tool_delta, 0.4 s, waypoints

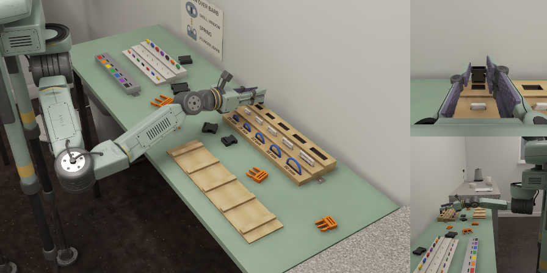R 158 806 1300, 83 17 52, 53 0 -85, 28. Base. Camera 901, 0 60 80, 100 0 0

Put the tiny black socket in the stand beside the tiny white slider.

R490500502500500500492 B500500500
